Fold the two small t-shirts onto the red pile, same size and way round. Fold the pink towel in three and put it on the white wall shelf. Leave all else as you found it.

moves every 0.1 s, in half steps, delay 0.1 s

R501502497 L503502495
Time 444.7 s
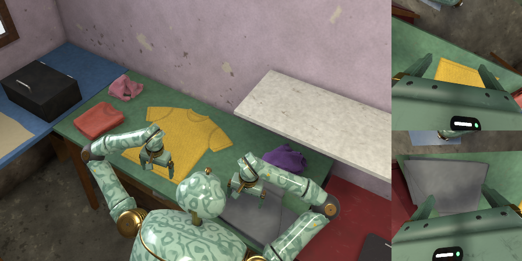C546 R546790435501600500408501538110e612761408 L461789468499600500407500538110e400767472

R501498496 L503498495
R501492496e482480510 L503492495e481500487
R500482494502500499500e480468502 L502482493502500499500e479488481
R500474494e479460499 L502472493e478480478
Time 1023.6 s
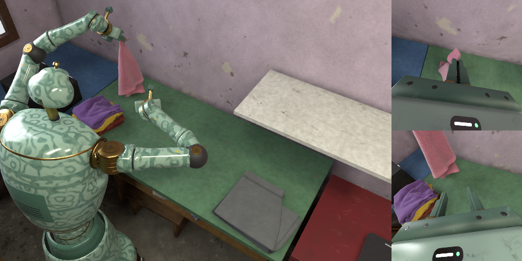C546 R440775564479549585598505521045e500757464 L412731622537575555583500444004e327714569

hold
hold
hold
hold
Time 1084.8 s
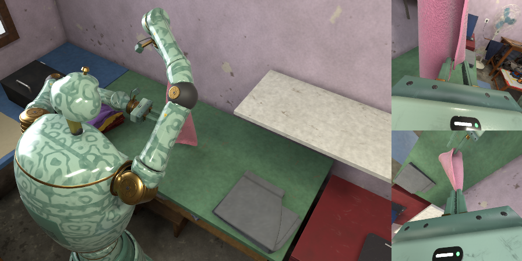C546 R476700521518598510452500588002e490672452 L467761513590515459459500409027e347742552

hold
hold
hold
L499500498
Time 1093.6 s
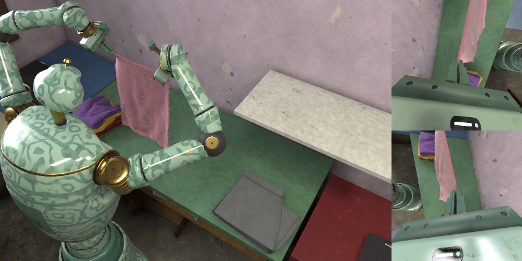C546 R469700512475578558550459576002e514704433 L418702546548587514449540424002e321666531

hold
hold
hold
hold
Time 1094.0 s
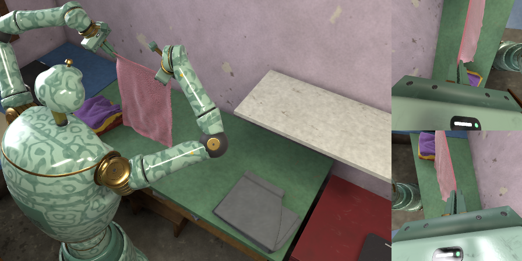C546 R470700512475577558550459576002e514704433 L419702546547587514449540424002e322666530

hold
hold
hold
R499498498500500500500
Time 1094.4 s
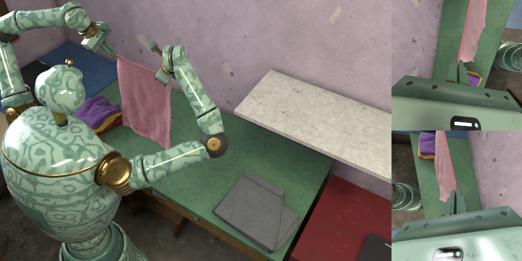C546 R470700511475577558550459576002e514704433 L419702545547587514449540424002e322666530

R499498498
hold
R500500500
R500508500e502506499 L500508500e502520520
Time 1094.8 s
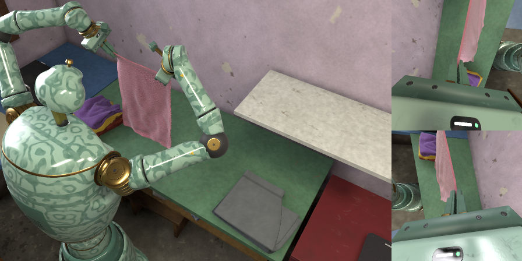C546 R470700511475577558550459576002e514704433 L419702545547587514449540424002e322666531

R503524501e504520501 L503526501e508552544
R503540503e508536504 L501542504498500501500e510576556
R503550503498500501500e509544503 L501550504e512584555
R503552501e511546503 L499552503e512582551
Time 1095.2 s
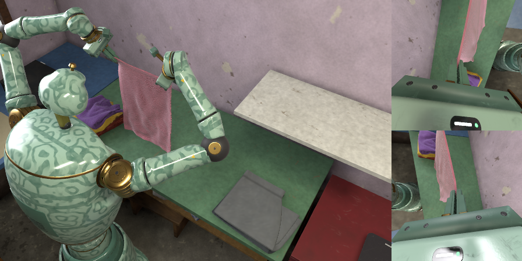C546 R470707512475577558550459576002e515709433 L420709546547587514449539423002e323676539

R499544498e510544505 L497546497e512574542
R498536494e508538506 L496536495e514566536
R498526492e506532506 L496528495e517560532
R496510495e504518505 L497512497e516546524
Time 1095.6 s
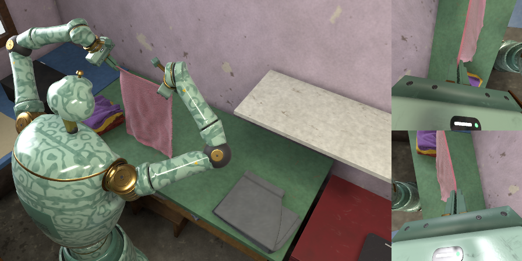C546 R470717512475578558550460576002e517719435 L420719546547587514450540423002e326693548

R496498495502502499500e501504502 L497500497e510522511
L497496497e503504503
hold
hold
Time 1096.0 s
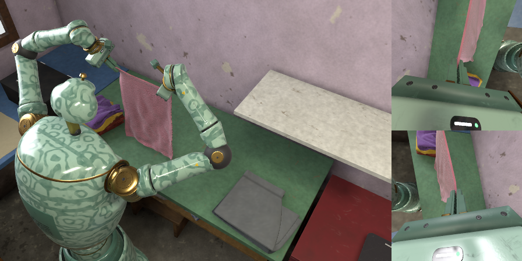C546 R470717511475577559551459576002e518721435 L419719545547587514450540423002e328699552

hold
hold
hold
hold
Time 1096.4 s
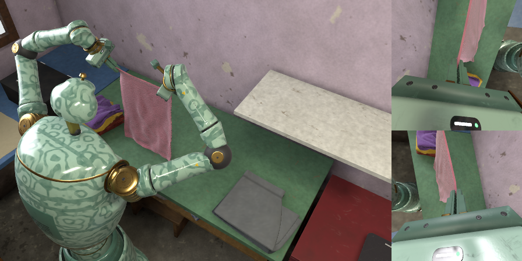C546 R470717511475577559551459576002e518721435 L420719545547587514450540423002e328699552

hold
hold
hold
hold
